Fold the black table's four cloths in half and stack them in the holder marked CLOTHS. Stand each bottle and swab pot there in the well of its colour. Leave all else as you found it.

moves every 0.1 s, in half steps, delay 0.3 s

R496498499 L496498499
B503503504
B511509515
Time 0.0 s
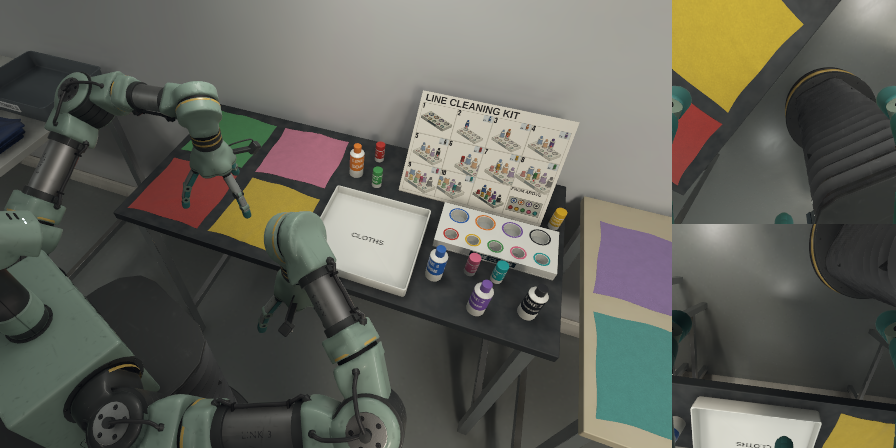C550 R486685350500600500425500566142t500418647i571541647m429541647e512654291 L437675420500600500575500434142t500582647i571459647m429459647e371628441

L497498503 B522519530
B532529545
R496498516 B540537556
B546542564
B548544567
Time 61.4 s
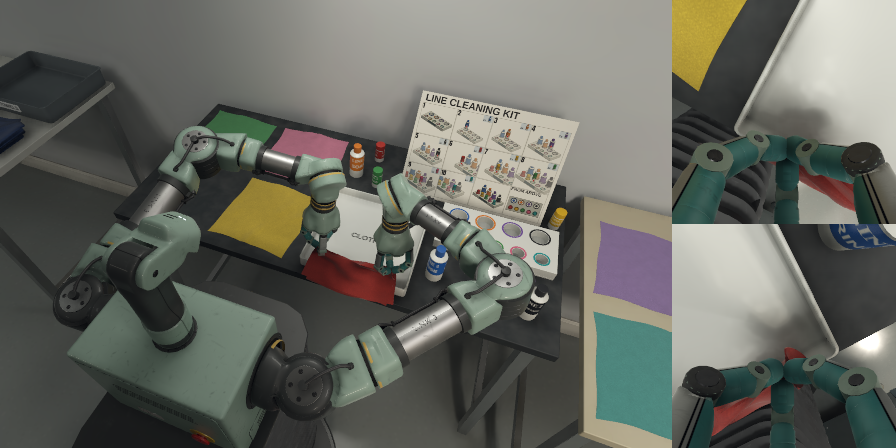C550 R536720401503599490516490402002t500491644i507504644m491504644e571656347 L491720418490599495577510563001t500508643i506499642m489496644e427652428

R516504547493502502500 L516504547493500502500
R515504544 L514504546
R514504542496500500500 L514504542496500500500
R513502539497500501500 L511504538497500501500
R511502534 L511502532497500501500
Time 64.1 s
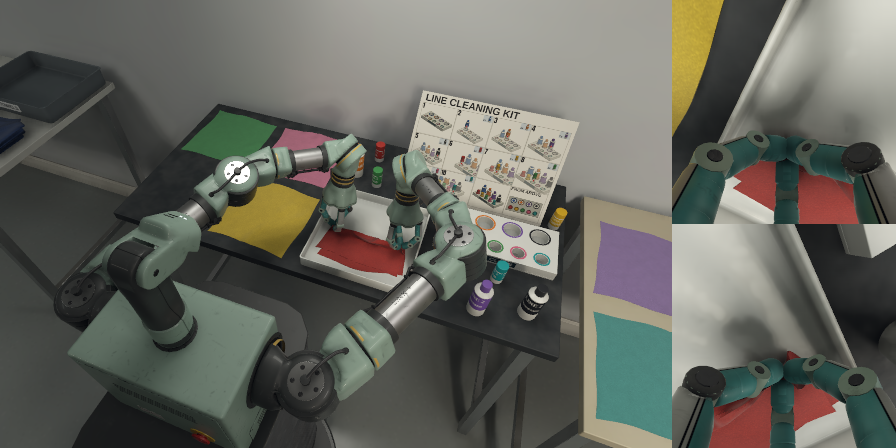C550 R546730427500598481516481403002t500491644i507504644m491504644e559661369 L501730444487598487576518563001t500508643i505499642m489496644e445664419

hold
hold
L495500496
hold
hold
L493498497
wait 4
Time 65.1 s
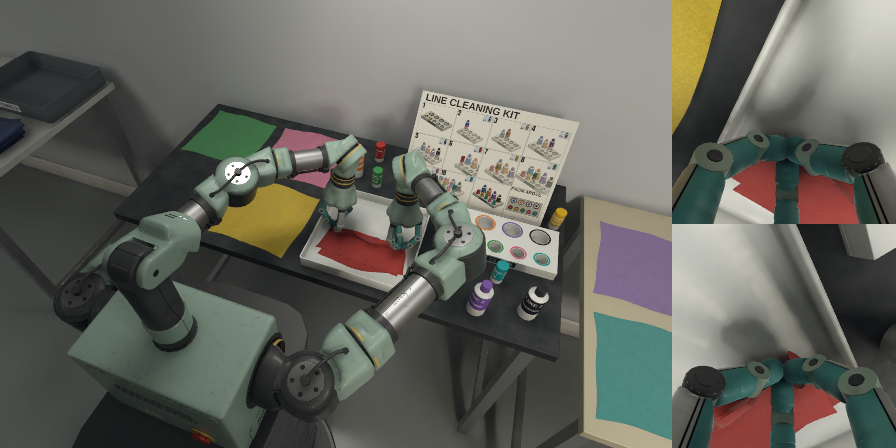C550 R546730427500598481516482403002t500491644i507504644m491504644e559661369 L501730444487598487576518563001t500508643i505499642m489496644e445665419

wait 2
Rt500509495i488493492m513494492 Lt500483489i479510483m528513479
Rt500501498i496498497m505498497 Lt500493495i490503493m517507490
Rt500492502i507504502m495504502 Lt500508501i506494502m500497499
Rt500488503i511507503m491507503 Lt500514503i513490505m493493502
Rt500488503i513508503m490508503 Lt500515504i514489505m492492502
Rt500493501i508505502m493505502 Li512492504
Rt500498500i503502501 Lt500503501i505497501m496498501
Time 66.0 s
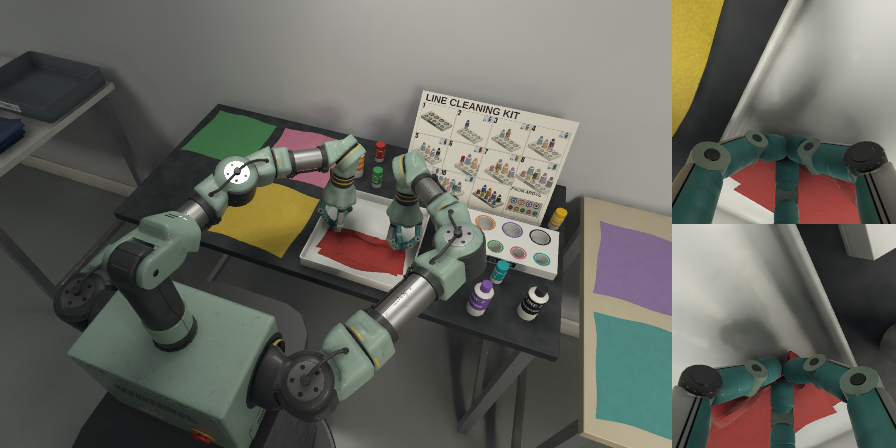C550 R546730427500598481516482403007t500487645i509505644m490505644e559661369 L500730444487598487576518563005t500510643i508498642m489495644e445665419

Lt500499500i505497501m499500500
R497496501 L494496500i505497502
R500492506 L496492505
R502488511504500500500 L498488510503500499500i506496502
R503482514507500498500 L499484513506500496500
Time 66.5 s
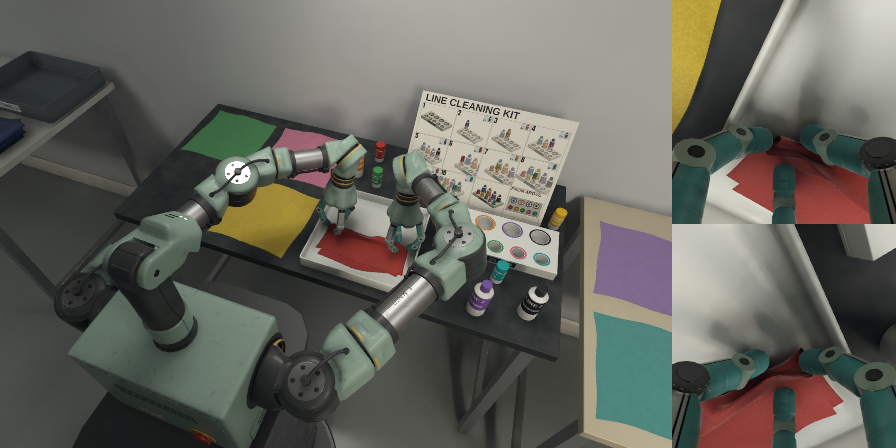C550 R546730427500598481516482403027t500478647i519511647m481511647e559661369 L501730444487598487576518562026t500522647i516491645m481489646e445665419

R503476514512500496500 L500480511510500495500
R503470510515500495500 L499474508515500495500i502500501
R500466504517498494500 L499468504517502494500i498502500
R500466500518498492500 L497464501518502492500
R498464499518498492500 L496462499518502492500
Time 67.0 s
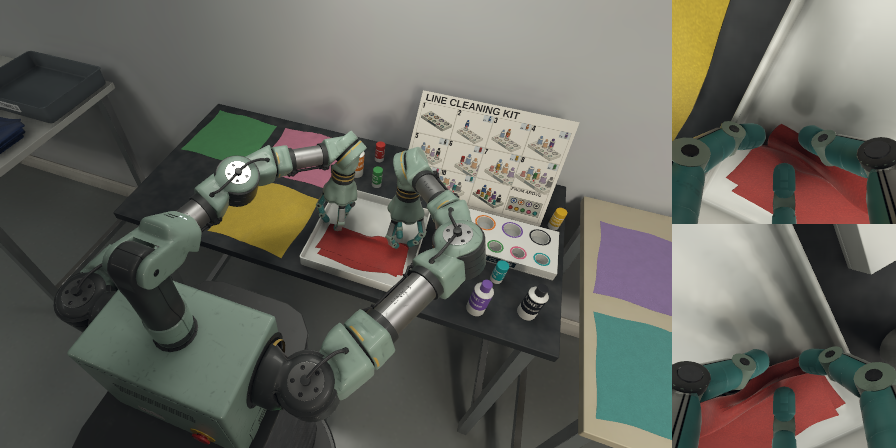C550 R547728430501599485516485402027t500478647i519511647m481511647e558660369 L501728447489599490576515563030t500521647i521487647m481489646e446664419

R497460497518500492500 L495460496518502492500i498501499
R496458494517498494500 L495458492518502492500
R495458490517498494500 L494458489517502494500
R494456487515498493500 L492456486515500493500
R492458486515500493500 L492458486515500495500
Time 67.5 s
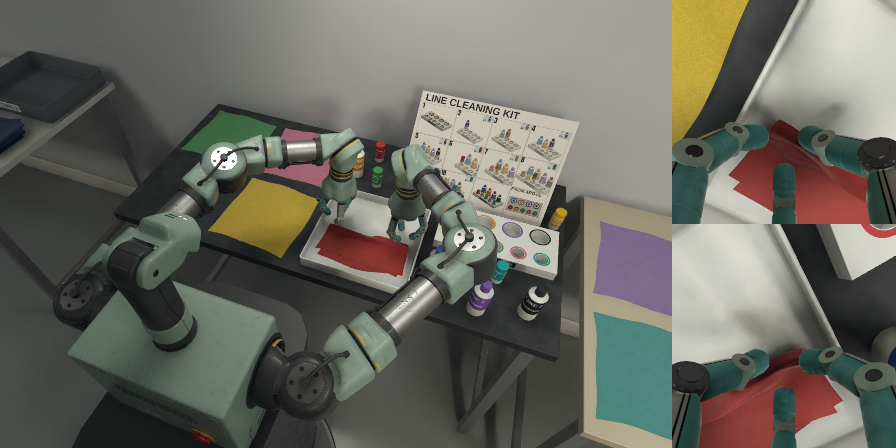C550 R547721430506600497516496401027t500478647i519511647m481511647e562657364 L502721447493600502577504563028t500521647i519489647m481489646e440657422

R492460488515500495500 L492460486513500494500
R492462488512500496500 L492464486513502494500
R495466490512500496500 L494466489513502494500
R495468490510498495500 L494470489510502495500
R495474492 L495476492508500497500
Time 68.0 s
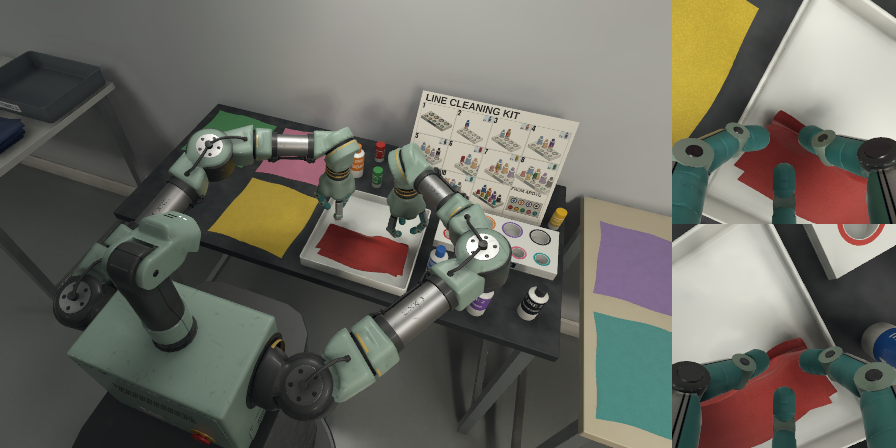C550 R546713429510599508517506402027t500478647i519511647m481511647e565653358 L501714446497599513578494563027t500521647i519489646m481489646e434649423

R496482494505500498500
hold
L496494499
hold
L496496499
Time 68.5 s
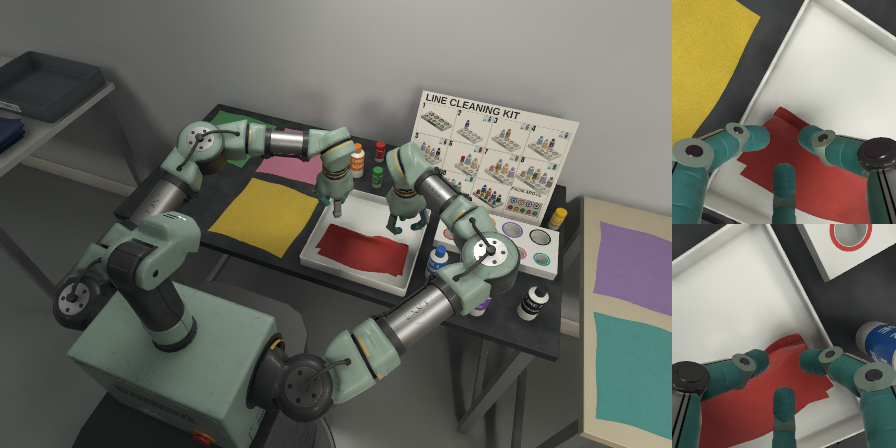C550 R546709427512598514518511402027t500478647i519511647m481511647e566651355 L501709444500598519578489562027t500521647i519489646m481489646e431645423

hold
hold
hold
L498498499
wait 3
R480498503t500493500i506503500m494503500 L479498505t500508500i507496500m494496500
R463498507497500501500t500484500i513508500m486508500 L462498511499502502500t500516500i514492500m486492500
R441500514496500500500i513508500 L439498519497502501500
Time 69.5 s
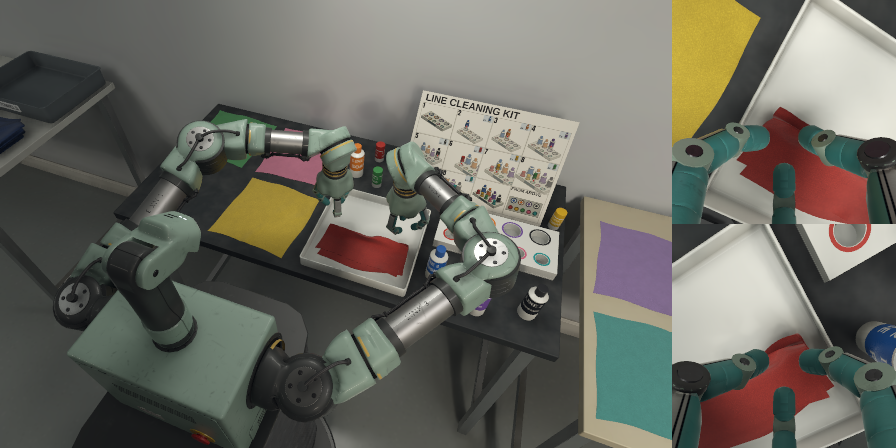C550 R546709427512598514517512402027t500478647i519511647m481511647e567651354 L501709444500598518578489562027t500521647i519489646m481489646e431644423

R429500518495502502500 L425498523t500510500
R419500521495502502500 L415500525495502502500
R415500521495502502500 L408500527495502502500i502499500
R409500521495502502500 L403500529492502503500
R402500522495504502500 L396500531
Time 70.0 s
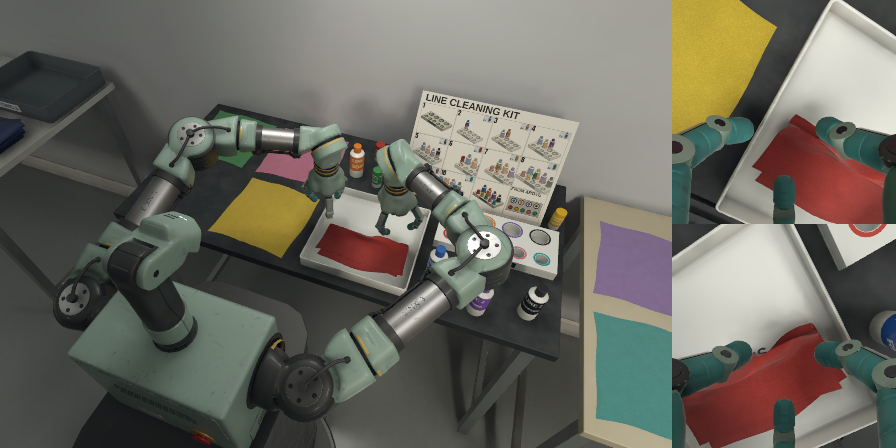C550 R539709429512599512517510402056t500463647i531518647m469518647e564650359 L494709447499598518578490561057t500537647i531482647m469482646e424644426

R396500525493504502500 L391500533492502503500
R391500527493504502500 L386500534
R389500528492502503500 L384500535492502503500
R387500527492502503500 L381500536492502503500
R385502527492502503500 L379500535492502503500
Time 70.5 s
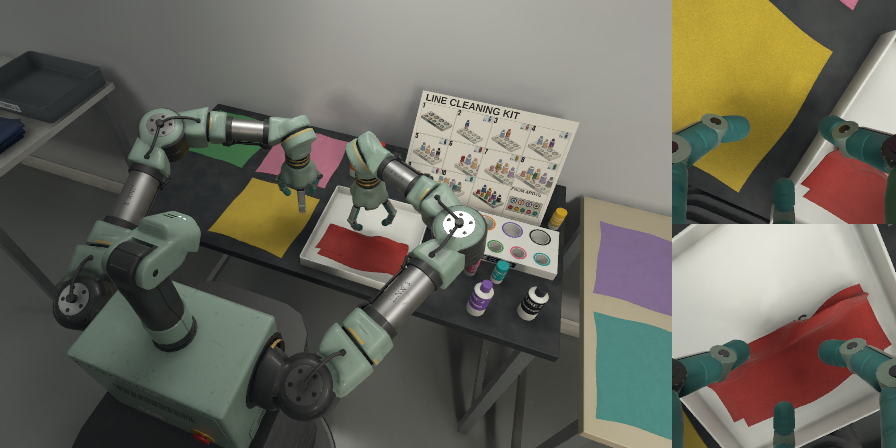C550 R522710434510599508515507401059t500462647i532519647m467519647e555650370 L475709453498599514579493561060t500538647i533481647m467481646e407642432

R387502527494504504500 L379500535492502503500
R387502527495504502500 L381500536492502503500
R391502527495504502500 L384502535492502503500
R399508523493502502500 L394508532494502504500
R410516521494502504500 L403514529494502504500
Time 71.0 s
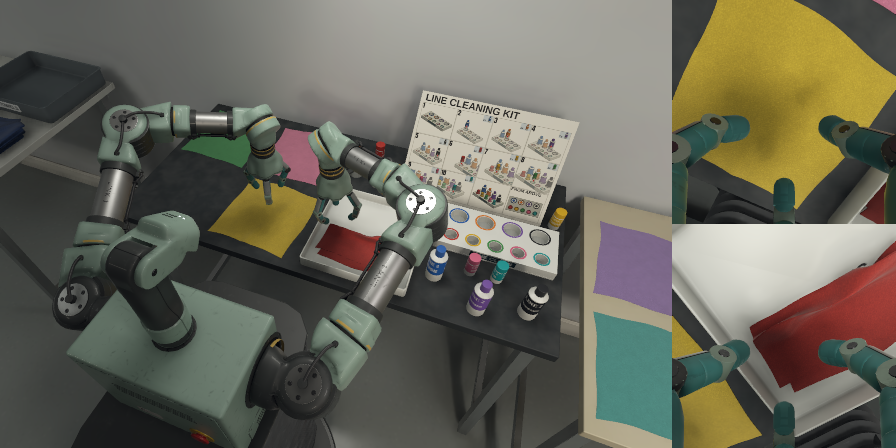C550 R500710439509600503513502401059t500462647i532519647m467519647e540650383 L453710460496600509580498560060t500538647i533481647m467481646e388642434

R425524516494502504500 L418522524
R439532513 L432528521495502502500
R453540510 L447538514
R468548505 L462546509
R482552502 L477554504
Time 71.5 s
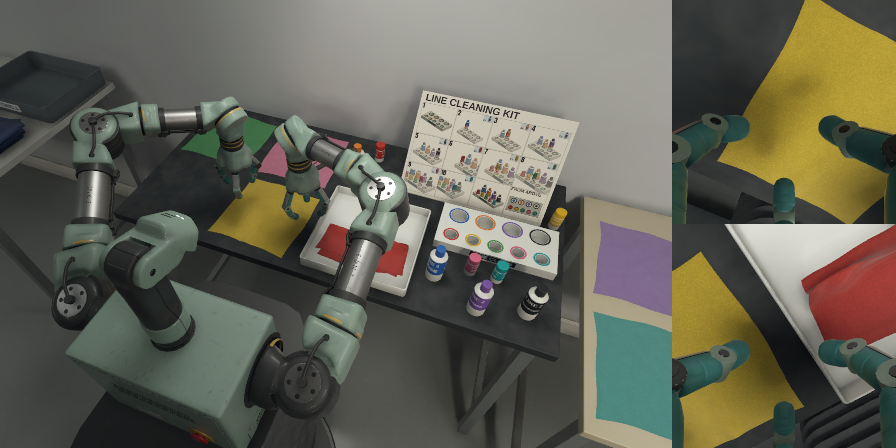C550 R481713444507600498511497401059t500462647i532519647m467519647e524652392 L432712467494600505581502559060t500538647i533481647m467481646e372644433

R492552499 L489554500
R499538497 L498540499
hold
hold
hold
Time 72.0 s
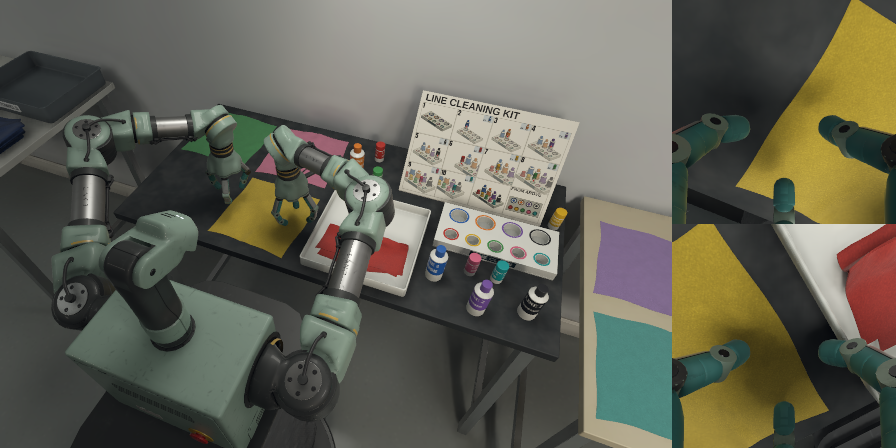C550 R474722446506600497510496401059t500462647i532519647m467519647e518658396 L424721469494600503581503558060t500538647i533481647m467481646e367649434

hold
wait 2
R503498497 L503496497
R505498498
L506496496
hold
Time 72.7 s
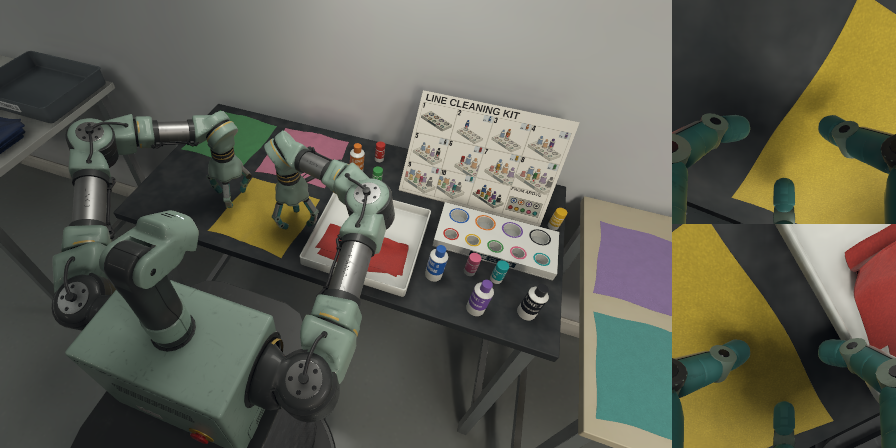C550 R474725446506600497510497401059t500462647i532519647m467519647e519660396 L424725469494600503581503558060t500538647i533481647m467481646e367651434

hold
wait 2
R496500499 L501502498
R493504502500502500500 L501506498
R490508505 L501514498
R489512506 L501518498
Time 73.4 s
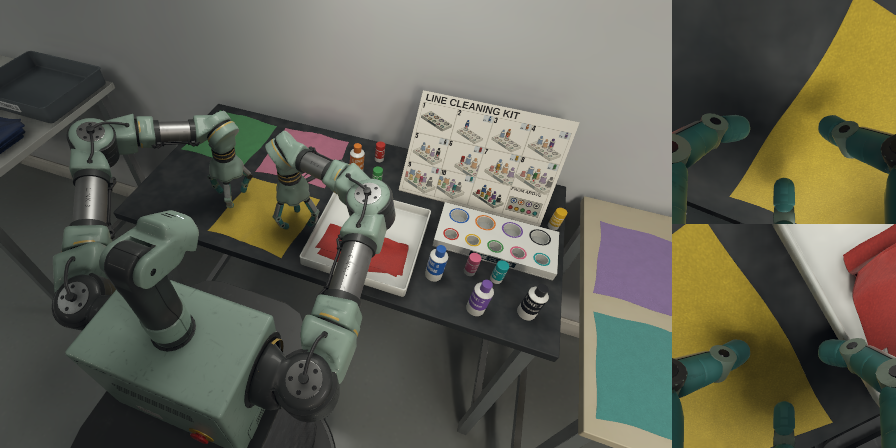C550 R475725446506600497510497401059t500462647i532519647m467519647e519660396 L425724469494600503581503558060t500538647i533481647m467481646e367651434

R492516503 L501520498
R496522500 L501520498
R499524497 L501522496
R499524497 L501522496
R499520497 L501520496
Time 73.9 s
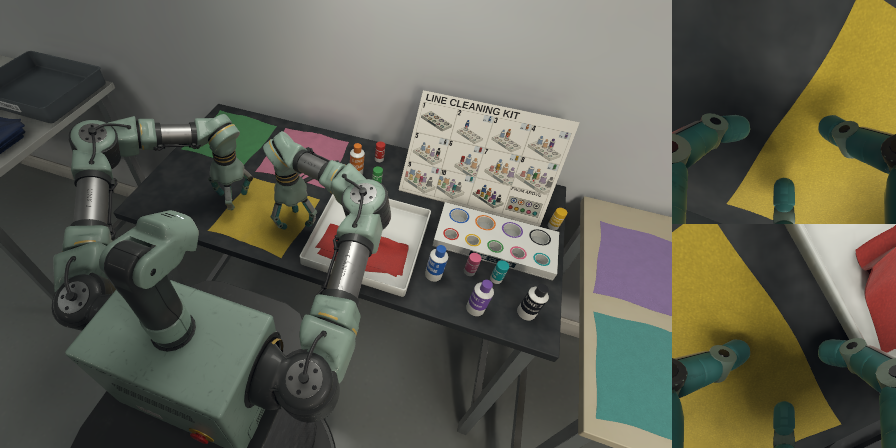C550 R473727447506600497510496401059t500462647i532519647m467519647e517661397 L425727469494600503581503558060t500538647i533481647m467481646e368653435

R501518498 L501514498
L501508498
hold
hold
hold
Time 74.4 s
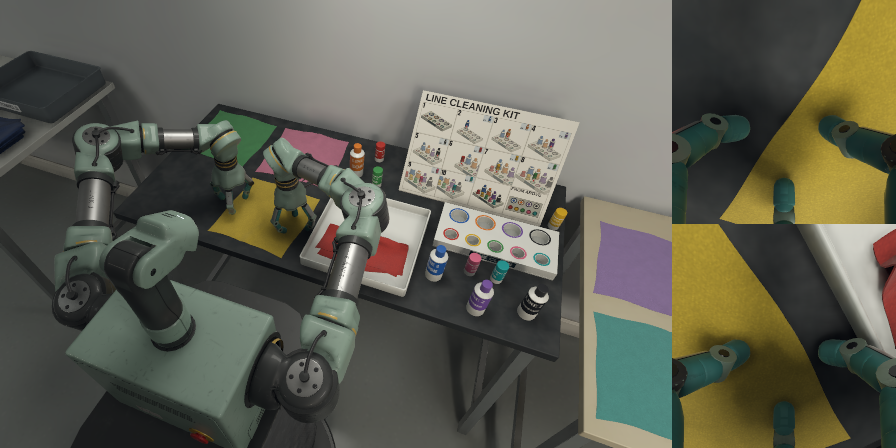C550 R473732447506600497509496401059t500462647i532519647m467519647e516664397 L425732469494600503581503558060t500538647i533481647m467481646e368656435

hold
R502500501t500502499i497498499m502499499 L504500500t500498500i498501500m502501500
R500500504t500506499i493495498m507496499 L506500502t500494499i493504499m506504499
Ri492495498m508495498 Li492504498m507504498
R501500503t500505499 Lt500494498i493504498m507505498
Rt500504499i495497499m506496499 L503498499t500495499i495503499m505503499
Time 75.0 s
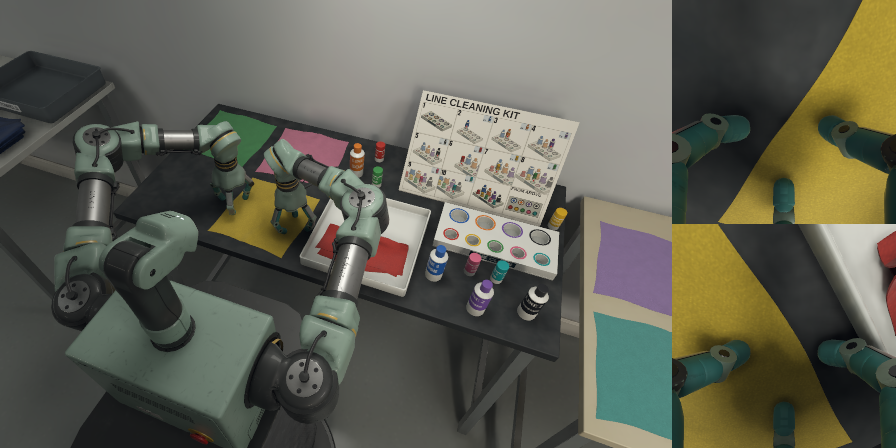C550 R473732448506600497510496401058t500463646i531519647m467519646e516665397 L425732469494600503581503558059t500537647i532482647m468481646e368656436

Rt500503500i498499500 Li499501500m502501500
Rt500496502i506503502m495503502 Lt500498501i501500501m500500501
Rt500494502
Rt500497501i502501501m498501501 Lt500498500i500500501m501500500
R502500501t500503500i494497499m504498500 L504498500t500495499i496502499m504502499
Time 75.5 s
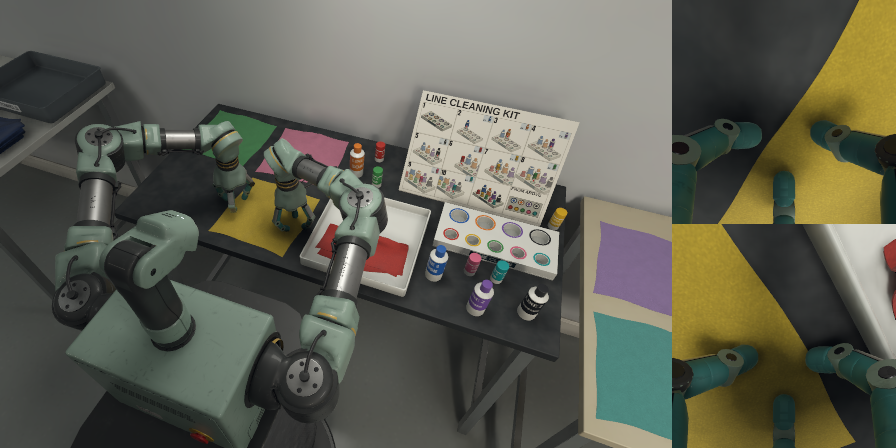C550 R473733449506600497510497401041t500469645i524514645m476514645e516665398 L426733470494600503581503558042t500531645i524486645m475486645e369656436

R500500504t500506498i490495497m507496498 L506500502i495503499m505503499
R500500504i492496498
Rt500504499i495497499 L504498500i498501500m501501501
Rt500501500i499499500m501499500 Lt500500501i500500501
Rt500496502i507504502m494503502 Li501499501m499499501
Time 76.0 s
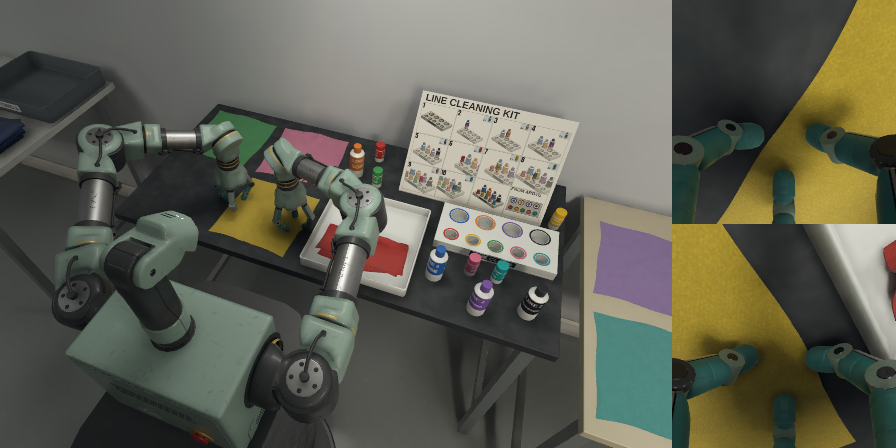C550 R473733449506600497510497401038t500471646i522513645m477514645e515665398 L426733470494600503581503558036t500527645i522488645m478487644e369656436

Rt500495502 Lm499499501
Rt500495502
Rt500495502
R501498498t500491501i504502500m494504501
R501492498505500498500t500489501i505503500m492505501 L501490498505500498500t500503501i503498501m497499501
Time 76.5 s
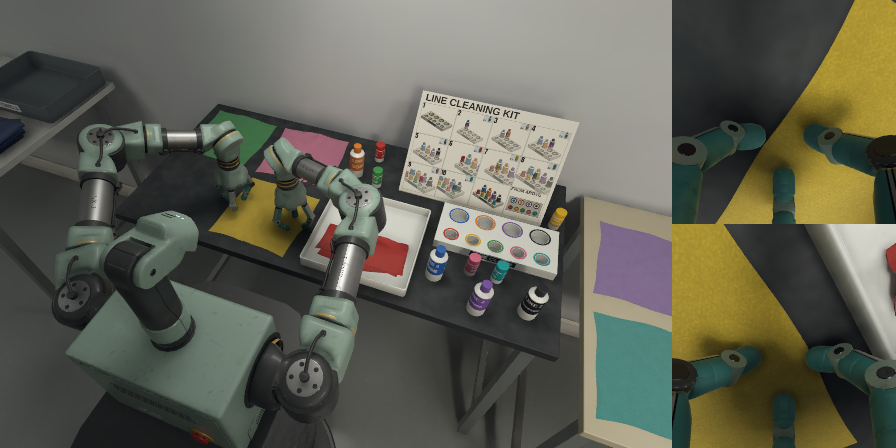C550 R472733449506600497509497401041t500471646i525514646m476514646e515665398 L426733470494600503581503558035t500526646i521488646m478487646e369656436

R501484498510500495500t500489501m491505501 L501484498510500495500t500507501i507496501m493496501
R501482496t500492501m493504501 L500482496t500510501i509495501m491495501
R501484492t500500499m498501500 L497484492t500508500
R502490488t500504499m502499500 L495488492
R502494488 L494492493
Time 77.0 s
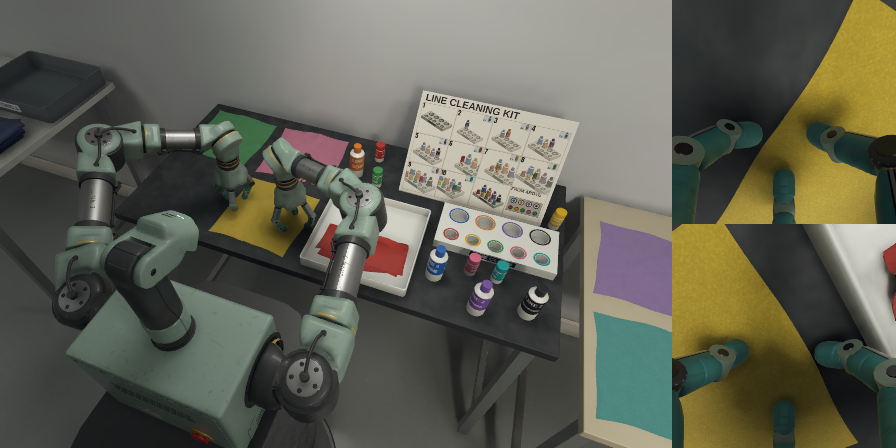C550 R472732449508600500510499400059t500460647i531518646m468519647e515664398 L426732471495600506581501558043t500530647i525485646m475485646e369656436

R501498492t500503500 L496498494
R500502494
R501504496 L500504496
R501506496 L501506498
R501506496 L501508498
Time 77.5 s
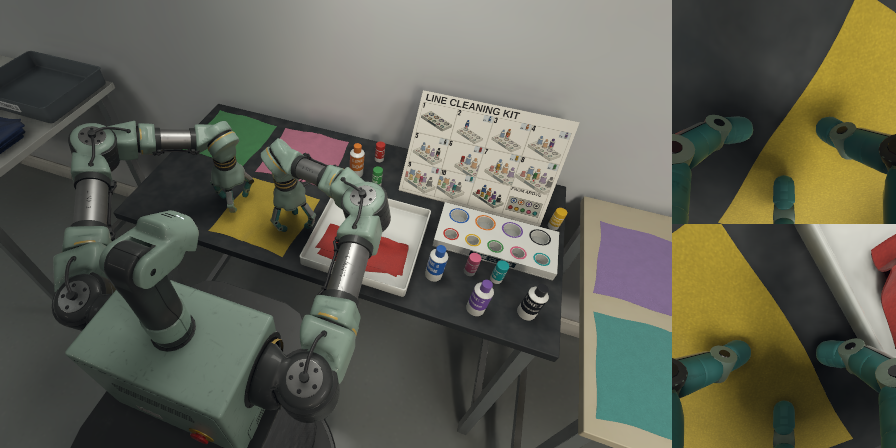C550 R473730448508600502509501400057t500463646i531518646m468518647e517663397 L425730470496600508581499558055t500536646i531482647m469482647e366655435

R501506496 L501506498
R501504498 L501504496
R501502498
hold
hold
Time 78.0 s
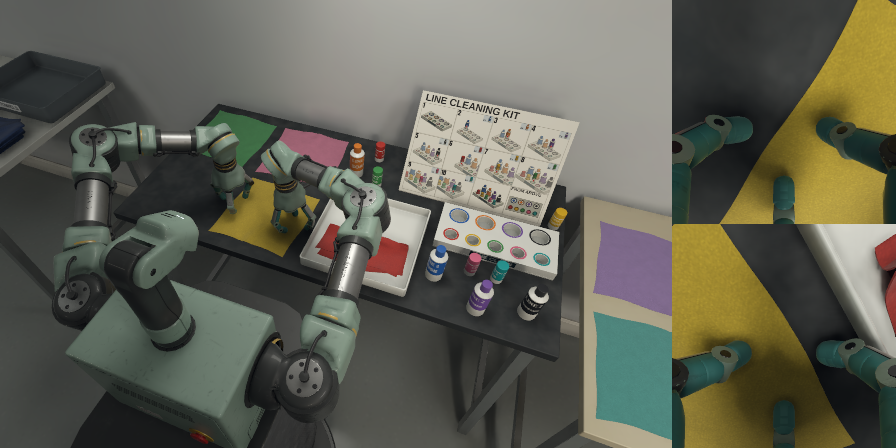C550 R473732448508600502509501400056t500464647i531518646m468518647e517664397 L425732470496600508581499558055t500536646i531482647m469482647e366656435

R502502501t500503500i497498500m503498500 L504500501t500497500i498501500m502501500
R500502504t500503499i496498499m504497499 L506502502t500497499i495503498m504502499
Rt500503500i498499500m503498500 L507502503t500497500i498501500m502501500
Rt500503499i497498499m504497499 Lt500498499i496502499m504503499
Rt500500501i500500501m501498501 L504500501t500501501i501499501m499501501
Rt500502500i497498500m503496500 Lt500498499i496502499m503505499
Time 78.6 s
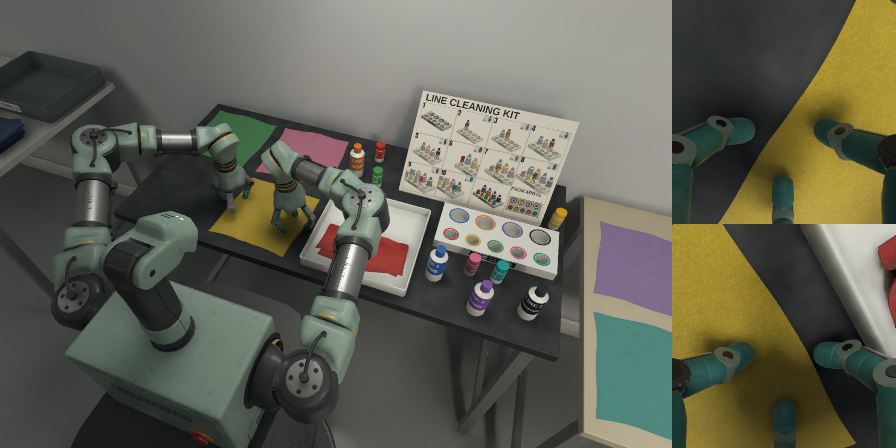C550 R472732448508600501510501400052t500466646i529517646m470518646e517664397 L426732470496600507581499558051t500533646i528484646m471482646e366656435

Rt500499501i501500501m501498501 Lt500501500i501500500m498502500
Li501499500m500503500
Rt500499500m500497500 Lt500501501m500503501
R504502501t500504500i497499500m503496500 Lt500497501i498501501m502503501
R503502503t500503499i496498499m503496499 L504500501
R503502508t500506499i492496498m507494498 L507502503t500496500m503504500
Rt500502499i498499499m502497499 L507502505i497502499
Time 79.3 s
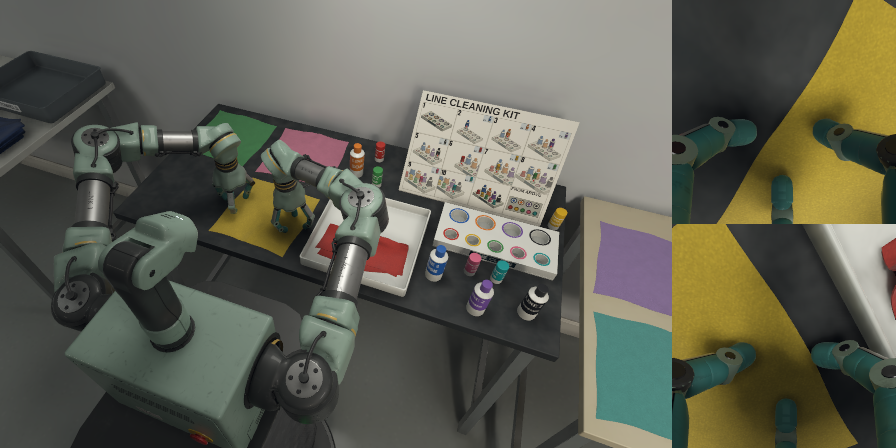C550 R472732449508600501510500400050t500467647i528516647m471519647e516664398 L426732470496600507581499558051t500533646i528484646m471481646e367656435

Rt500504499i495497499m505495499 Lt500495498i493504497m507507498
Rt500499501i501501501m499499501 Lt500498499i497502499m502505499
Rt500502499i497498499m503496499 Lt500495499i494504498m506507498
Rt500504499i495497498m506495498 Lt500502501i504498502m500503501
Rt500504499i496497499m505495499 Lm500503501
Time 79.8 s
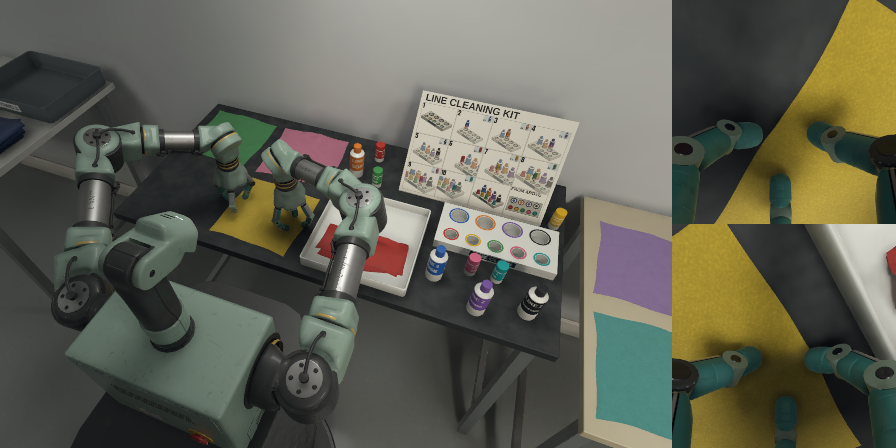C550 R472732450508600501510500400040t500472646i523513645m474517646e515665398 L427732470496600507581500558043t500528646i523486646m473481646e368656436

Rt500502500i498499500 Lm500503502
Rm501499501
Ri501501501m500500501 Lm500504501
hold
Rt500500501 Lt500499500i498501499m501505500
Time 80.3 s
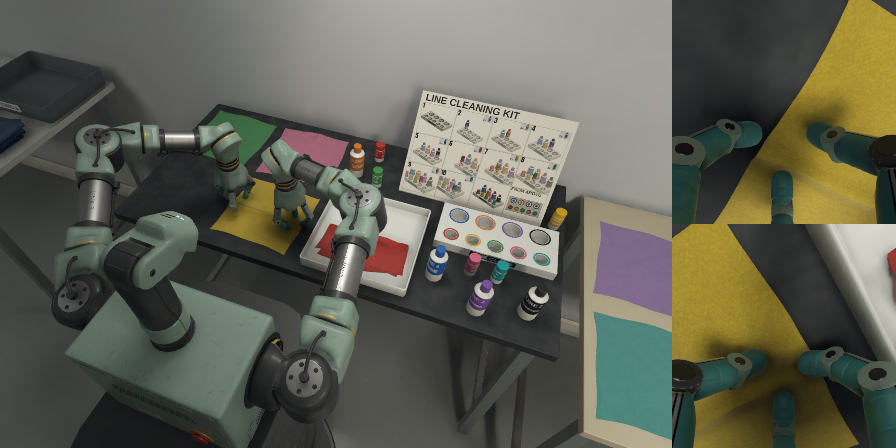C550 R472732450508600501509501400030t500476645i518510645m478512645e515665398 L427732471496600507581499558041t500528646i524486647m475484646e368656436

R502500501t500503500i497498499m504498499 L504502501i497502499m503504499
R500502504t500504499i496497498 L507502505i499501500m501502500
R500502506t500504499i495497499m505497499 Lt500499500i498501500m502503499
Ri497499500 Lt500496499i495503498m506506498
Rt500500501i500500501m500499500 Lt500500501i499500500m499503500
Lt500497500i496502499m504505499
Ri502501501m498500501 Lt500501501i501499501m499501501
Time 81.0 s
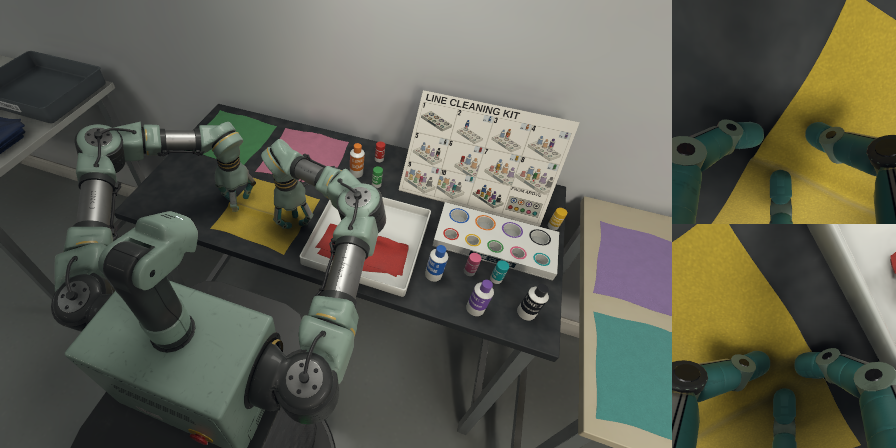C550 R472733451508600501509501400023t500480645i515509644m482511645e515665398 L427732471496600507581500558039t500527646i523487646m476483647e369656436

Lt500496499i496502499m504504499
Lt500498500i501500501m502503501
R500500500t500503499i496498499m503497499 L504500501t500496500i499501501m502504501
R500500504t500504499 L507500503t500500501m499502500
Ri495497498m504497499 L507502505t500496499i495503498m504505498
Rt500503499 Lt500499499i499501499m501503499
Rm503497499 Lt500495498i495503498m505506498
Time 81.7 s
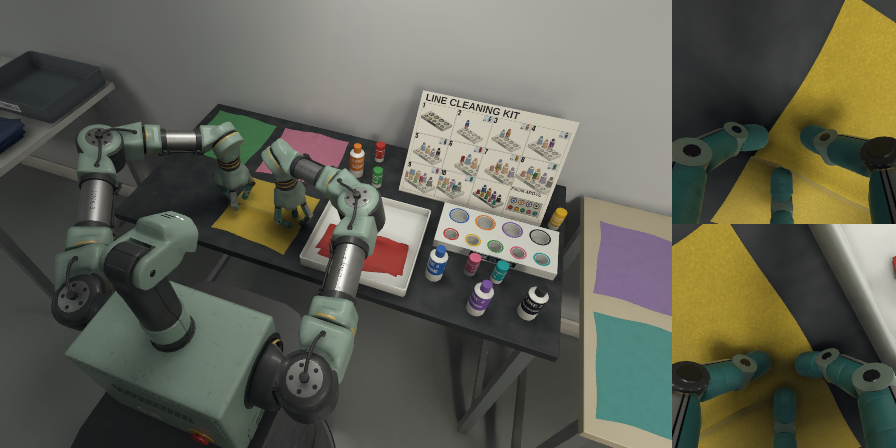C550 R472733451508600501509501400022t500480645i515509645m482511645e514665398 L428732471496600507581499558031t500522646i519489647m478485647e369656436

Rt500501500i499500500m501498500 Lt500496498i495503498m506506498
Rt500500501i501500501 Lt500496499
Rt500499501i502501502m499500501 Lt500503502i503498502m497500502
Lt500503502i503498502m497499502
Ri502501501m498500501 Lt500504502i505497503m498499503
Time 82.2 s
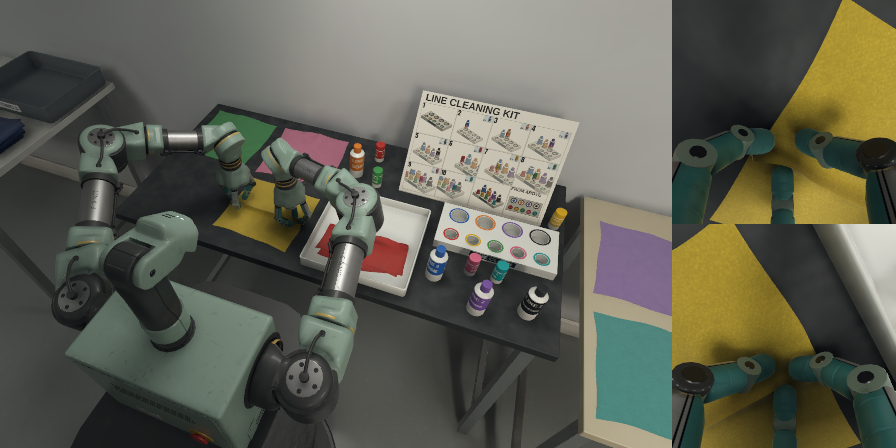C550 R472733452508600501510501400015t500484645i511507644m485509644e514665398 L428733472496600507581499558020t500518645i514492644m482489645e370657436

Rt500499501 Li503498501
Rm499500501 Lt500498500i499501500
R500498500t500503499i496498498m503498499 L503500499t500495500i496502500m502502501
R500500504t500506498i492496497m506496498 L506500500m503502501
R500500506t500506497m507496497 L507500503t500495500i496502500
R500500506i495497498 L509502505t500495500i496502500m504503500
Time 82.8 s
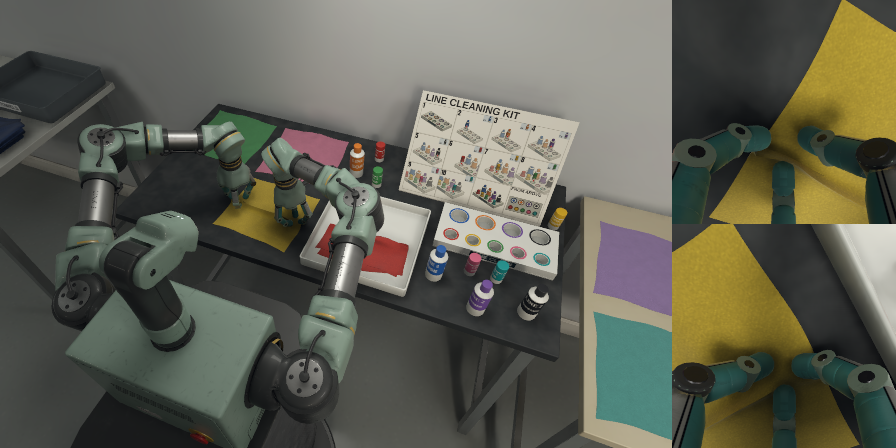C550 R472733452508600502509501400018t500482646i514508645m485509645e514665398 L428732472496600508581499558024t500521647i518490647m484490646e370657436

R500498506t500503499i497498499m504498499 L509502505t500495500i496503500m499502500
R502498507 L509504505t500495500i496503500
R500498506 L509504505t500495500i495503500
R500498504t500502500i497498499m502499500 Lt500495500i495502500
Lt500495500i495502500
